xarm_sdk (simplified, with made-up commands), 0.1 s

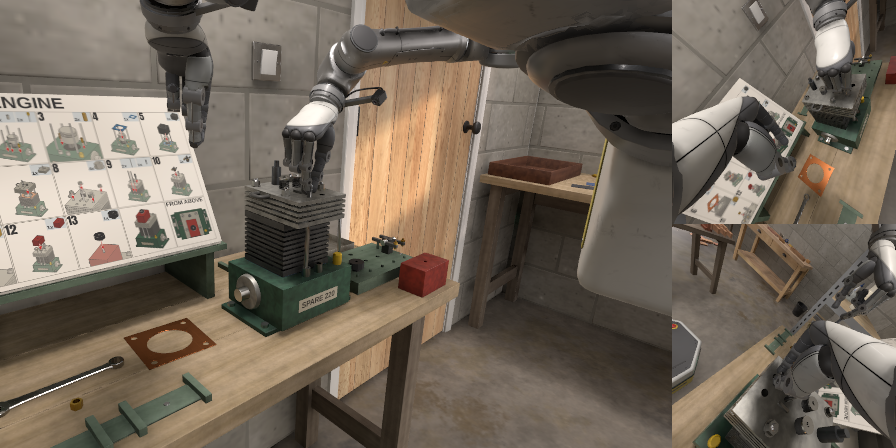R 581 -10 260, -2 7 -100, -25 97 8, 0, tips 17 39 134, 18 58 135, 7 47 70, -11 45 62. L 595 193 351, 0 0 -100, -82 58 0, 11, tips 15 -31 134, 17 -70 136, 6 -47 80, -11 -43 71. Base. Camera 42 512 422, 64 -71 -29, -73 -68 6
right.set_servo_cartesian([580.9, -10.1, 259.6, 175.6, -0.2, -165.5])
right.set_gripper_position(0)
right.move_thumb(16.7, 39.2, 133.7)
right.move_index(17.6, 58.3, 135.1)
right.move_middle(7.0, 47.3, 70.3)
right.move_ring(-10.8, 45.0, 61.6)
left.set_servo_cartesian([595.0, 193.1, 351.4, 179.8, -0.1, -125.1])
left.set_gripper_position(88)
left.move_thumb(15.4, -31.4, 134.1)
left.move_index(16.8, -69.8, 135.9)
left.move_middle(6.3, -46.8, 79.7)
left.move_ring(-11.0, -43.3, 70.8)
base.move(0.0, 0.0, 0.0)

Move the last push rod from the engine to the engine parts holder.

right.set_servo_cartesian([581.2, -10.4, 260.7, 175.6, -0.2, -165.5])
right.move_thumb(17.5, 49.2, 130.3)
right.move_index(19.6, 48.8, 132.1)
right.move_middle(7.0, 48.4, 67.9)
right.move_ring(-10.8, 46.2, 60.3)
left.set_servo_cartesian([595.0, 193.2, 351.4, 179.7, -0.1, -125.1])
left.move_thumb(15.6, -31.3, 134.7)
left.move_index(16.6, -69.5, 135.8)
left.move_middle(6.2, -46.8, 79.8)
left.move_ring(-11.0, -43.4, 70.7)
base.move(0.0, -0.1, 0.0)
